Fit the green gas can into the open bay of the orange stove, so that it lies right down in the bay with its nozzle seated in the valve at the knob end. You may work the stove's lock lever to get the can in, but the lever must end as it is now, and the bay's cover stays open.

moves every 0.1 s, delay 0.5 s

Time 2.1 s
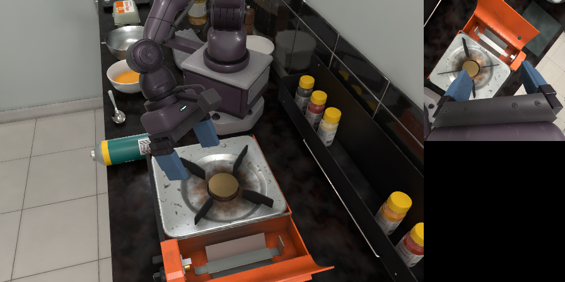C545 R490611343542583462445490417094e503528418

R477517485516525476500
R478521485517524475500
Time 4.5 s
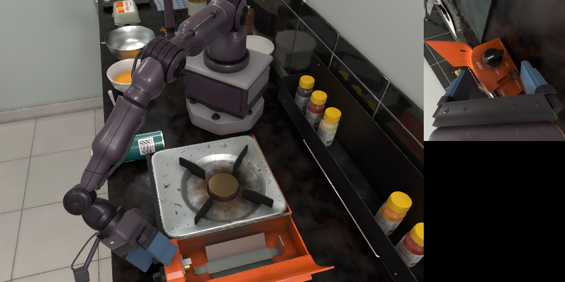C545 R475657321574558465448582525094e476586387

hold
hold
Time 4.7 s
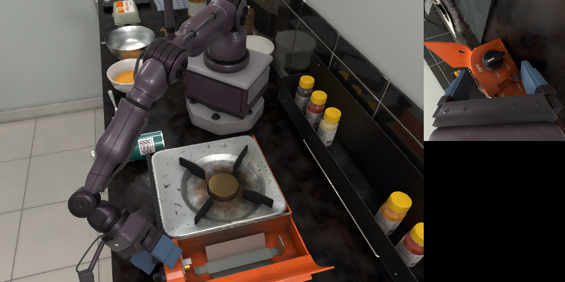C545 R476658320574558465448582525094e477586386

hold
R490500505e497502501
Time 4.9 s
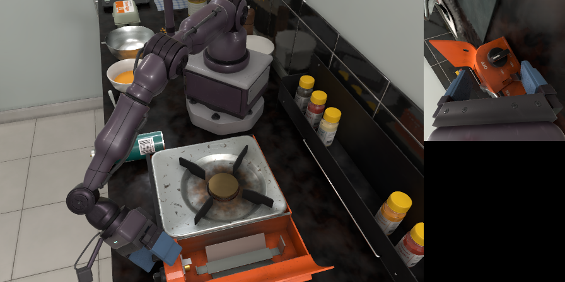C545 R476654320574558465448581525094e477584387

R479499511e492502504
R472495520500503500500e489492507
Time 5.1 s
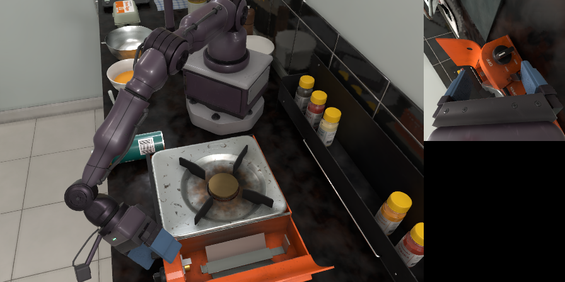C545 R476652320574558465448581525094e478581387

R472490527500505501500
R475483534501507502500
R478479540501509502497
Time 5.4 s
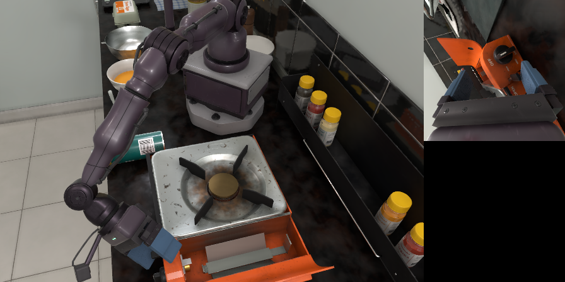C545 R476652320574558465448581525094e478581387

R482481545502512502500
R485486548502514502497
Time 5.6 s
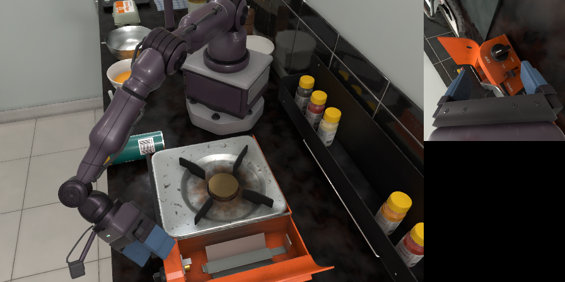C545 R472651322574558465448582525094e476582387

R488492549502516503500
R489495551503517503496e504469519
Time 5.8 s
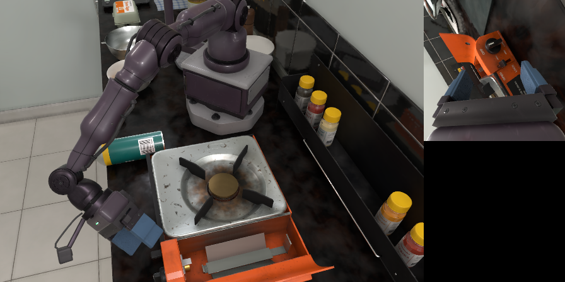C545 R466649328572558462448581526094e474577390

R491496552504517502500e504473519
R491497552504517502496e502476520
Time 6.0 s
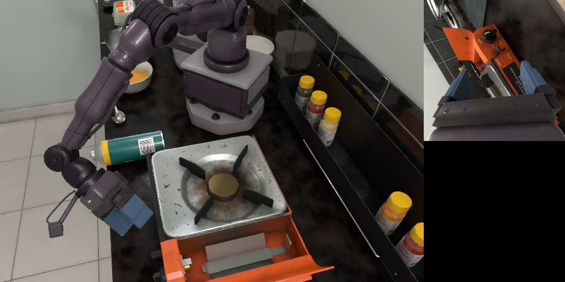C545 R461645336568559458449580530091e473568393

R490497552504518502500e500479521
R490498552504517502500e499482520
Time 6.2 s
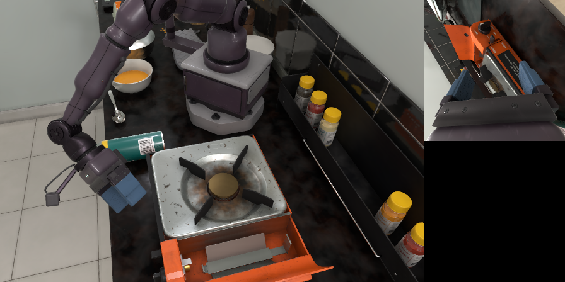C545 R458641347563561451451579537088e473559398

R490501552503516502500e496488518
R490506550503515502496
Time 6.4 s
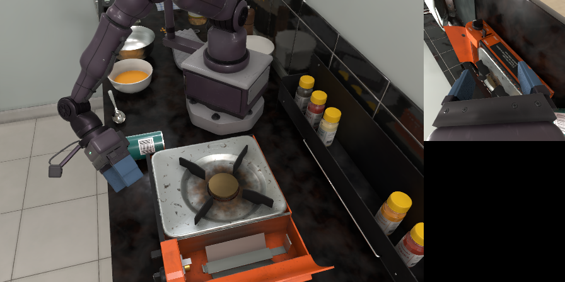C545 R456640358554563445455577544084e474552402

R489513546503513501500
R488519543503510500500
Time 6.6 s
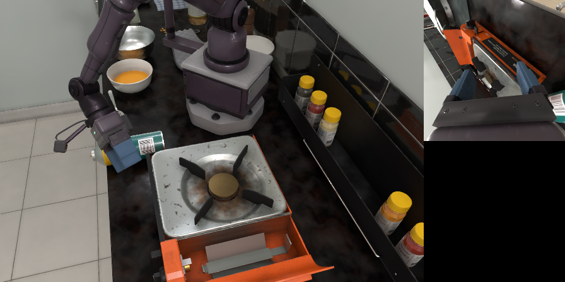C545 R454639369546566440460576552080e475547407

R489524538502508500500
R490526532502506501500
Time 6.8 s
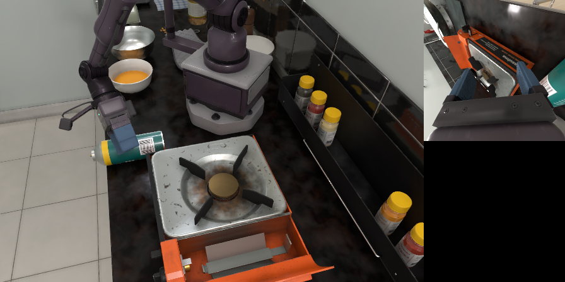C545 R452639380537568436466574559080e474543411

R492522524501504501500
R494516517501502500500
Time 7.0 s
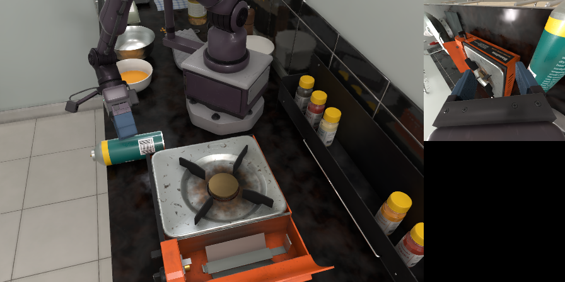C545 R449640391528569434472572564076e473541415

R497508509501501500500
hold
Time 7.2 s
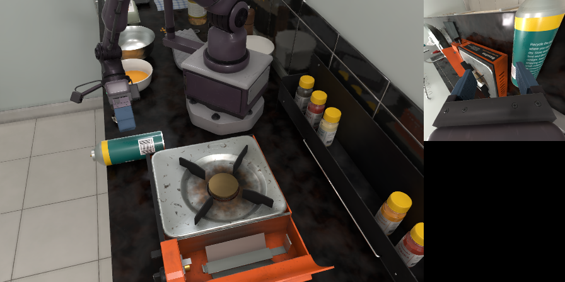C545 R447644401522571433477571567076e468543417

R500500500
hold
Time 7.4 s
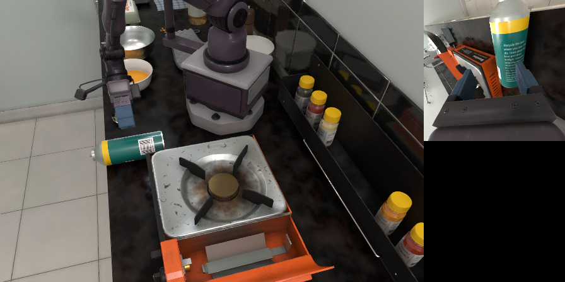C545 R445649408519571433480570569076e462548418

R500502499
R502508493
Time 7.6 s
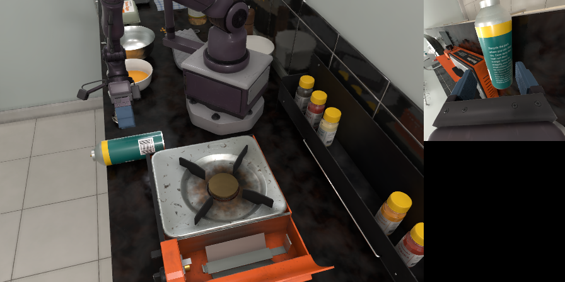C545 R443653412518572433481570569076e458551419

R503515487500501499500
R504517485
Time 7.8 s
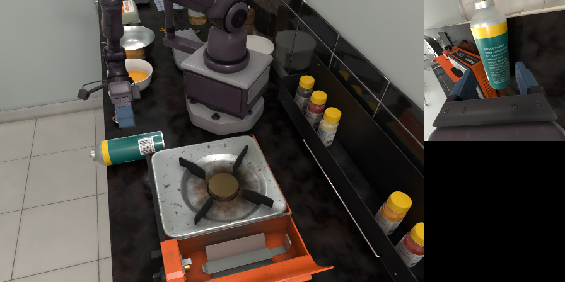C545 R443654412517572433481569570076e458552419

R504515486
R503512488
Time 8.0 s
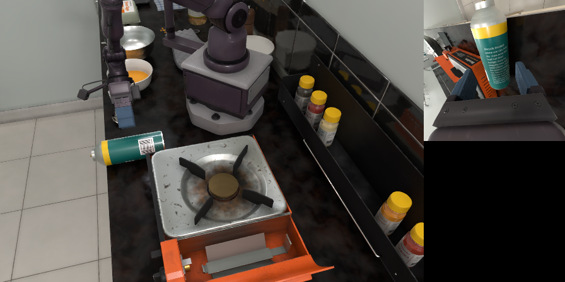C545 R443654412517572433481569570076e458552419

R502510490
R502506495
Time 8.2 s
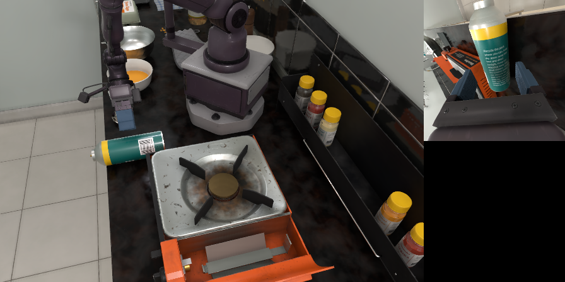C545 R444656410517572433482569570076e457553418

hold
R500500500
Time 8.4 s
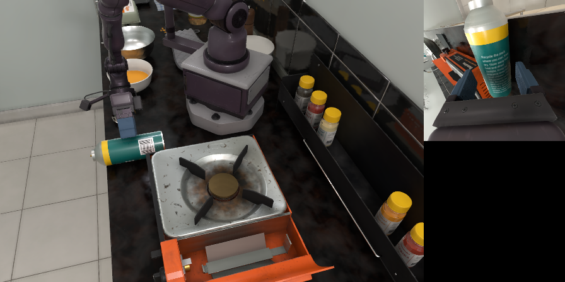C545 R445660407517572433483570570076e456556416

R500500500500500500460
R500500500500500500460
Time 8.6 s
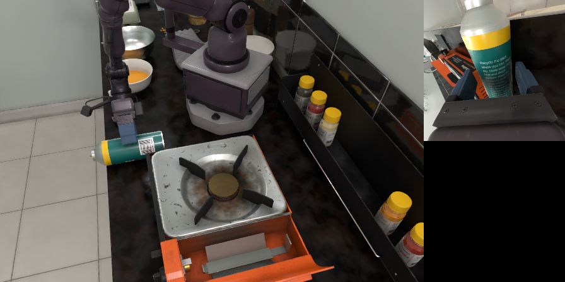C545 R445662405517572433483569570076e456558415

R500500500500500500460
R500500500500500500490
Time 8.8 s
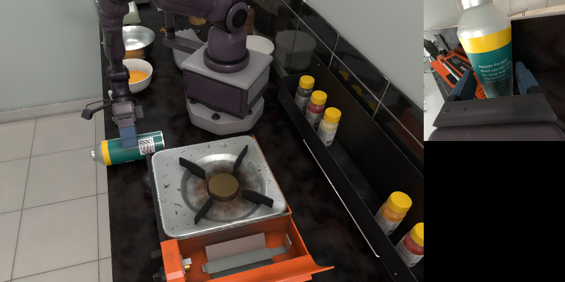C545 R445663404517572433483569570076e456559414

R500500500500500500490
R500500500500500500490
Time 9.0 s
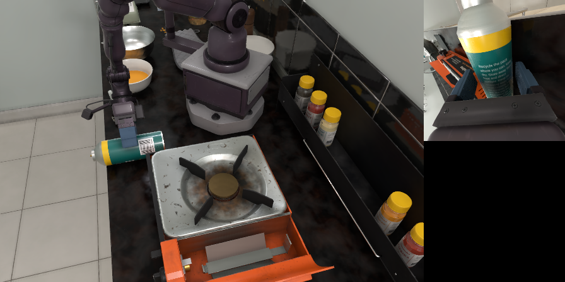C545 R445663404517572433483569570076e456559414

hold
hold
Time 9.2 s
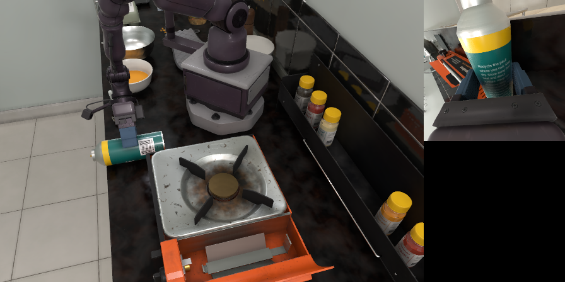C545 R445663404517572433483569570063e456559414

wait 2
R500485499499500500500e508488500
R501469498498500500500e516475504
R501455497497500499500e523463510
R503448494497500499500e529459514
R510449487
R518456479
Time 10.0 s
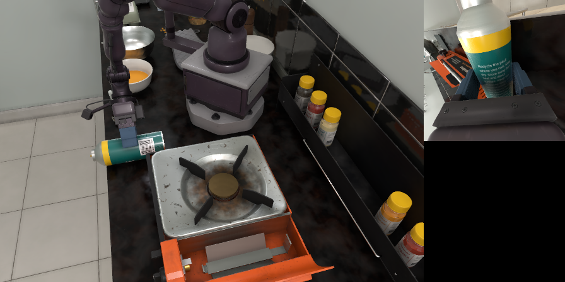C545 R445663404517572433483569570063e456559414

R526469471
R532481464501499500500
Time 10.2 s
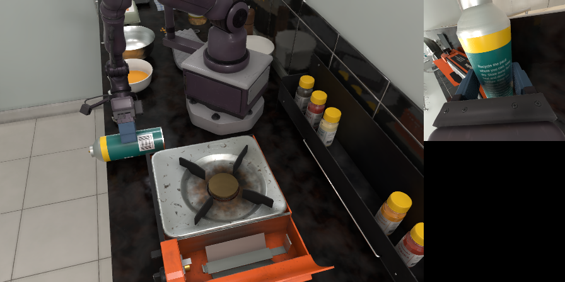C545 R445657403517571432483570569063e459554414

R535489461503500501500
R536493460504500501500
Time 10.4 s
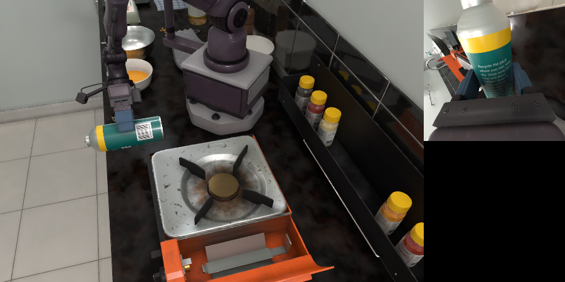C545 R446646402518570430483572568063e466545417

R536495461504500501500
R535495461504500501500
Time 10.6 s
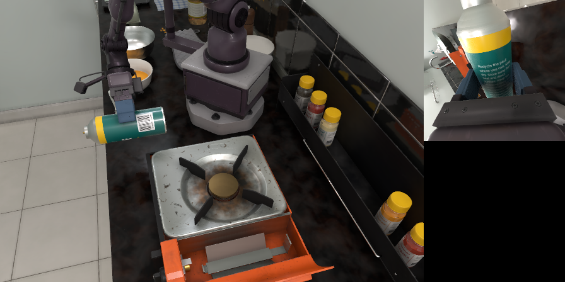C545 R450636398517570430483572568063e475536420

R536496461505499501500
R536497461507499502500
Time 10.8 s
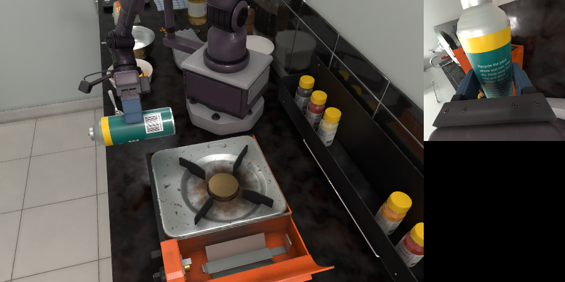C545 R457632390518570431483571568063e483531422

R536497461509500502500
R536497461510500502500
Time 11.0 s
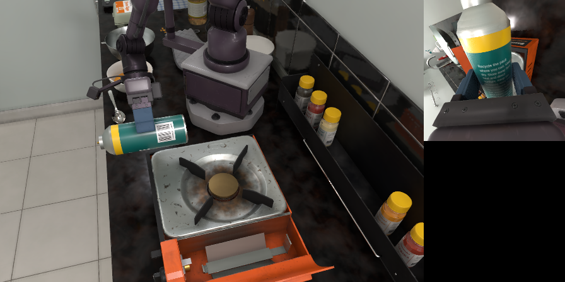C545 R464630381517573433482569571063e490528422

R534498463510500503500e526507484
R533499465511500503500e537511479
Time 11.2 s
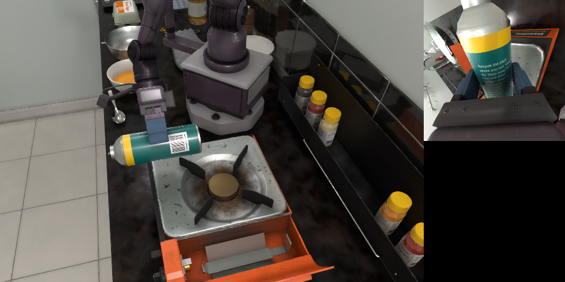C545 R472629373516575436482566573063e495527422

R534499464512500503500e540516477
R535499463513501503500
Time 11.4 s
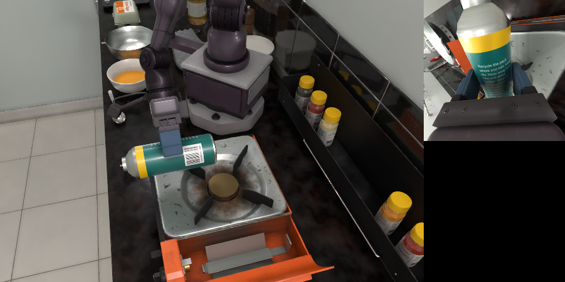C545 R480629364515579440481562576063e500526422

R535500463514501504500
R535503464514501504500e527529474
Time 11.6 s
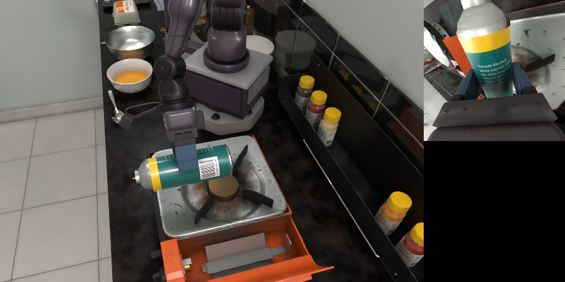C545 R488629356514584447479555581063e504527420

R529514470512501503500e515531473
R519526478510501502500
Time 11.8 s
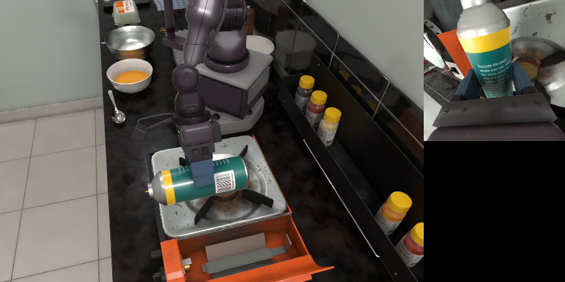C545 R495629348512588454478547585063e511529415

R511529487507500502500
R504524494504500501500
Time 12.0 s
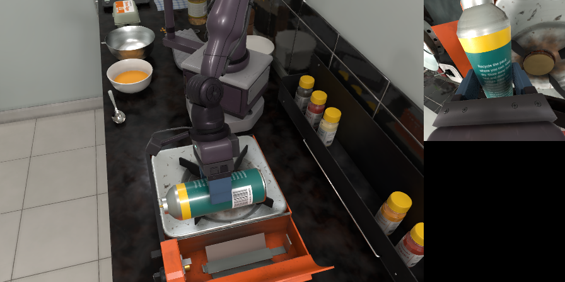C545 R503629340510592463477538590063e520534410

R500514498
hold
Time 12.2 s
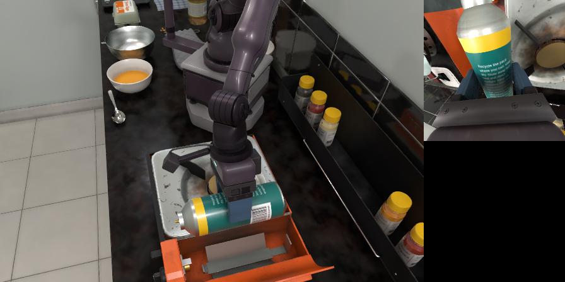C545 R511629332507596474476527593063e527541404

hold
hold
